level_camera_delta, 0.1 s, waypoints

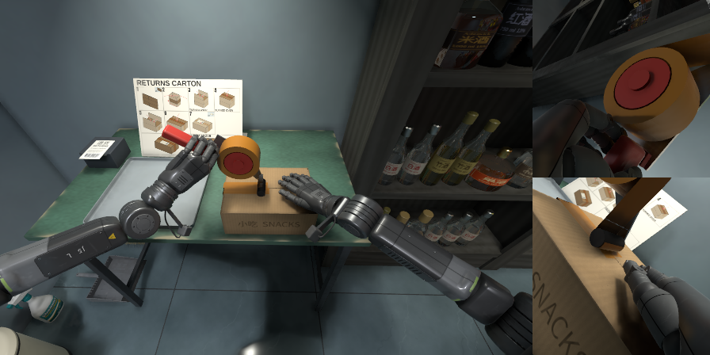R 94 540 425, -19 93 30, -50 -36 79, 25, tips 51 105 75, 27 140 101, 5 149 106, -17 144 97, -40 123 85. L -156 358 474, 9 1 100, -83 55 7, 15, tips 21 -34 123, 23 -67 126, 5 -60 125, -12 -54 119, -28 -58 109. Base. Head 3 41. Camera 1364, 0 70 72, 100 0 0

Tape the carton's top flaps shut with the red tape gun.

R500490470498500499501t503499500i500502497m500500500r500499502l500500499 L500502501500500501485t491463480i497528489m500510495r500502499l500500500 B500500500
